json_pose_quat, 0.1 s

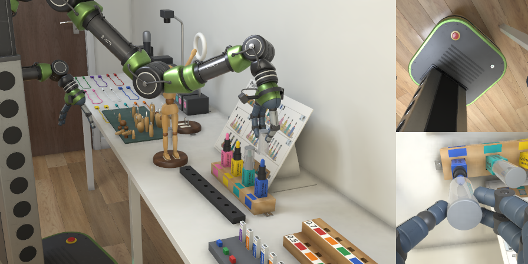R 370 -801 232, 2 5 -100, 28 96 5, 23, tips 0 -20 144, 12 20 146, -12 19 146. L 236 159 32, 0 0 -100, 57 -82 0, 126, tips 0 75 145, 12 -74 147, -12 -74 147. Base. Camera -570 -1673 697, 59 73 -34, 78 -62 1
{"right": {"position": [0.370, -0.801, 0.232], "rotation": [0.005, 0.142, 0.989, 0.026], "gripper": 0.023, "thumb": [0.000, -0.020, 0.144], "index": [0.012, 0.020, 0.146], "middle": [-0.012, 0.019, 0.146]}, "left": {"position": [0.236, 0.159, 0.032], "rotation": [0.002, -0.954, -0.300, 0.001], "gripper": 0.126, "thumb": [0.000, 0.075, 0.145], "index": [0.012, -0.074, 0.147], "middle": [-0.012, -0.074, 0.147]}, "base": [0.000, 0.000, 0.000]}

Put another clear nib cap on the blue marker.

{"right": {"position": [0.369, -0.802, 0.227], "rotation": [0.006, 0.143, 0.989, 0.024], "gripper": 0.008, "thumb": [0.000, -0.014, 0.142], "index": [0.012, 0.015, 0.144], "middle": [-0.012, 0.015, 0.145]}}
